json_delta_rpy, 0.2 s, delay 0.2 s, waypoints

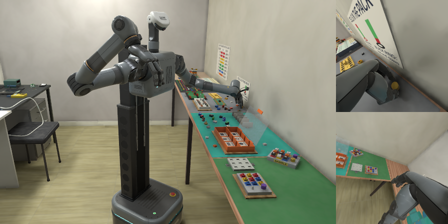R 353 -458 434, 0 0 -100, 100 0 0, 96, tips 17 -13 122, 29 106 123, 6 107 125, -18 107 121. L 403 740 16, 26 1 -96, 28 -96 7, 7, tips 17 -28 123, 25 -60 124, 6 -44 74, -13 -41 66. Base. Camera 926 -1222 644, -50 80 -34, 84 54 2

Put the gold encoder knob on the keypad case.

{"right": {"position": {"x": 0.4, "y": -0.3, "z": -0.2}}, "left": {"position": {"x": -1.5, "y": -6.9, "z": 15.0}, "rotation": {"roll": -0.4, "pitch": -0.2, "yaw": -0.6}, "grip": 0.00, "thumb": {"thumb_x": 1.0, "thumb_y": -3.3, "thumb_z": 0.0}, "index": {"index_x": 0.0, "index_y": 2.4, "index_z": -0.4}, "middle": {"middle_x": 0.0, "middle_y": 0.0, "middle_z": -4.3}, "ring": {"ring_x": 0.0, "ring_y": 0.0, "ring_z": -4.3}}, "base": {"forward": 0.2, "left": 0.0, "turn_left": 0.0}}
